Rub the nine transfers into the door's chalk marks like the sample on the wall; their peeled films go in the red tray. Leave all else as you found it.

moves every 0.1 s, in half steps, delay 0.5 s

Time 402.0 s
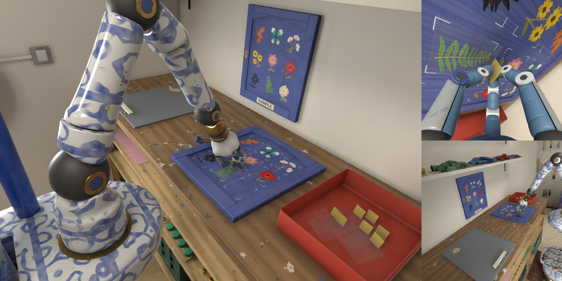C532 R524642437544584532568446550000t500495646i505507646m494506646e462522392

hold
hold
R500504500501500498500t500511494i487490491m513491491
Rt500499500i500499500m500499500
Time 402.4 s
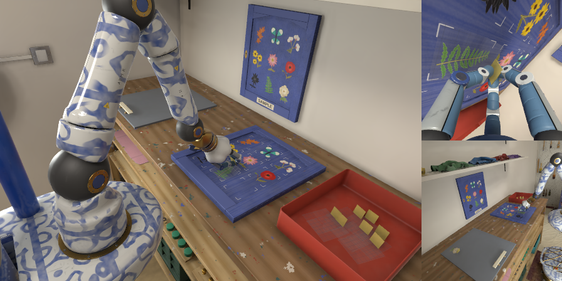C532 R523641436556572541558431543000t500495646i505507646m495507646e461522395

Ri501500500m499500500
Rt500498500i501500500m499500500
Rt500498500i501500499m499500499
Rt500497500i502500499m498500499
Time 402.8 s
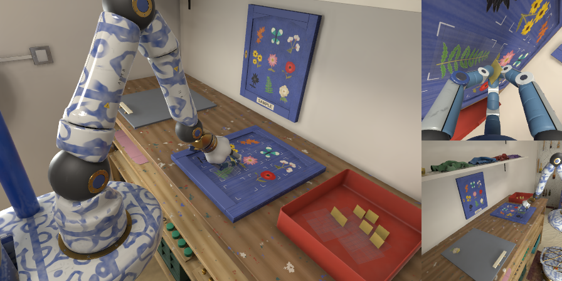C532 R523641436556572541558431543000t500495646i505507646m495507646e461522395

Rt500493500i506500499m495501499
Rt500492500i507500499m494500499
Rt500492500i507499500m495499500
Rt500494500i506498500m498499500
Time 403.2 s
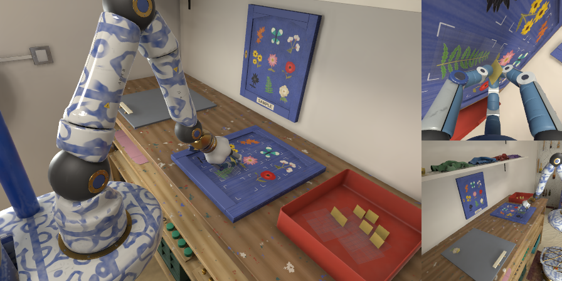C532 R523641436556572541558430542004t500493646i507509647m492509647e461523395

Rt500497501i502498501m500498501
Rt500504499i494496497m506496497
Rt500514494i481489489m518489489
Rt500523487i471483478m528484478
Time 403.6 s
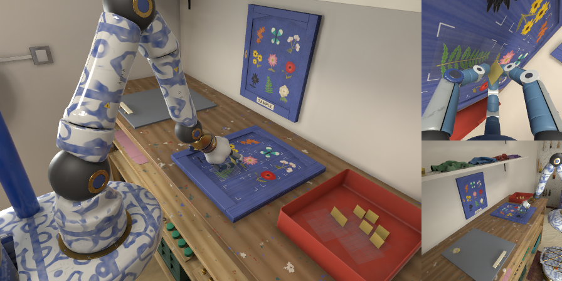C532 R523641436556572541558430542013t500487646i512509646m488509646e461523395

Rt500519488m524485480
R504502502t500513492i482489486m517489485
R508500502t500499499i497497496m503497496
R508498498498500504500t500483503i514507503m486507503
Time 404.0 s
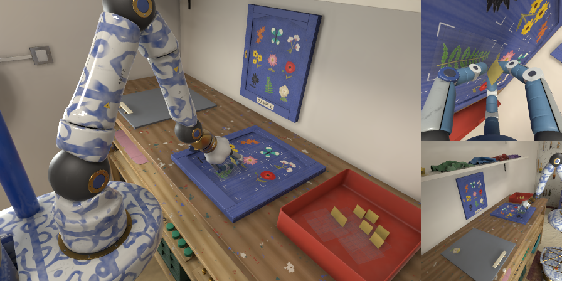C532 R523641436556572541558430542012t500486645i513508646m489507646e461523395

R505496487496498507500t500478504i520511505m480511505
R502494483492492511500t500479504m481511505
R501496482488484514500t500490502
R501496485488480514500t500498501
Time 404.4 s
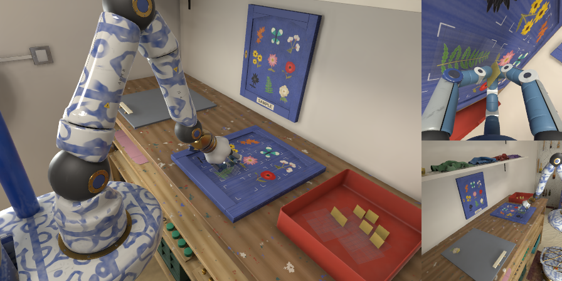C532 R523641436556572541558430543000t500492642i506504642m495504642e461523395

R501496485488478514500t500501500
R501496487487476516500
R500498488485476515500
R501498489486474513500
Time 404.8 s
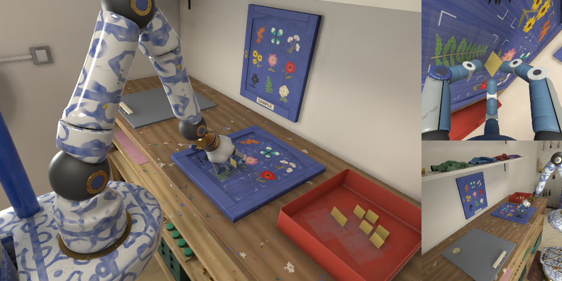C532 R524640433550577540560436548040t500470646i523513646m477513646e463520389

R499498493485472510500e559514405
R501498494486472513500
R496504500493470517500
R498504499499474518500
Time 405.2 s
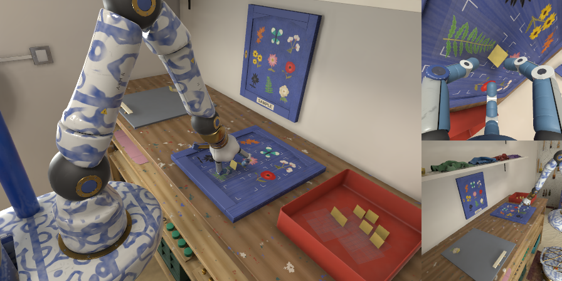C532 R523639430535585539558448563044t500470647i525515646m474515646e470519375

R498502499502484513500
hold
hold
hold
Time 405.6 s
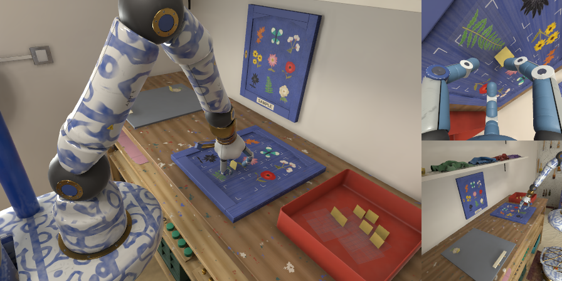C532 R523639428521592534548460578044t500470647i525515646m474515646e483524358

R497506501500488509500
R497508501500476516500
R500508500503472524500
R499508502503474527500
